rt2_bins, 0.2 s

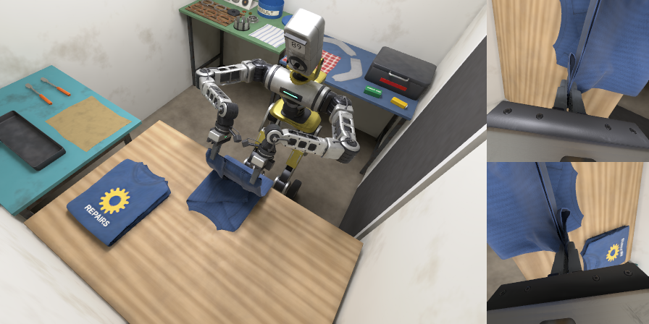R 568 -105 979, 46 0 -89, 89 0 46, 4. L 568 93 979, 46 0 -89, -89 0 -46, 5. Base. Camera 1092 308 1841, -53 -28 -80, -55 83 8

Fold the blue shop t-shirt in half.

0 133 128 123 127 134 128 255 134 128 124 127 134 128 239 128 128 128
